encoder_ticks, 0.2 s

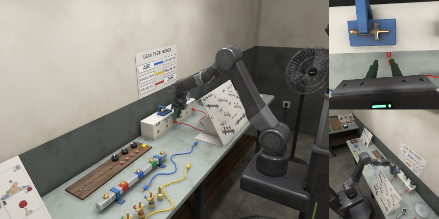R joints 1 41 74 1 52 -4, 662 -68 89, 22 1 -98, 5 -100 0, 34. Torso joints 390. Base. Camera -152 1134 742, 56 -74 -38, -81 -59 -5
2054,2520,2884,2057,2643,2004,34,390,0,0,2048

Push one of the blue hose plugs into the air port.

1998,2482,2930,2053,2639,1970,34,390,0,0,2048
